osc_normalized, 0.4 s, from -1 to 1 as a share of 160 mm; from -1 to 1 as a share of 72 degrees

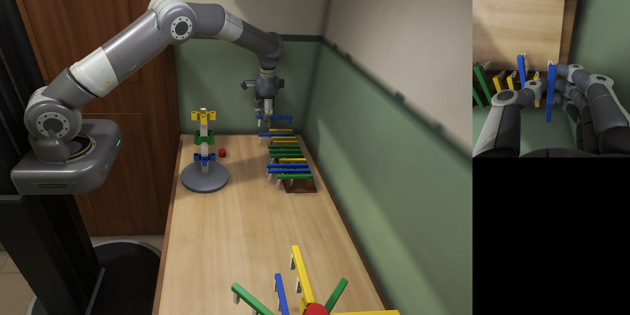R 679 372 127, 7 7 -99, -2 100 7, 7, tips 0 -16 175, 30 14 178, 0 14 178, -30 14 178. Base. Camera 473 -698 675, 7 81 -58, 100 -6 4

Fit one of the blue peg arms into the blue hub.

[0.002, 0.000, 0.062, 0.000, 0.000, 0.000, 1.00, 0.000, 0.000, 0.000, 0.000, 0.000, 0.000, 0.000, 0.000, 0.000, 0.000, 0.000, 0.000, 0.000, 0.000, 0.000]
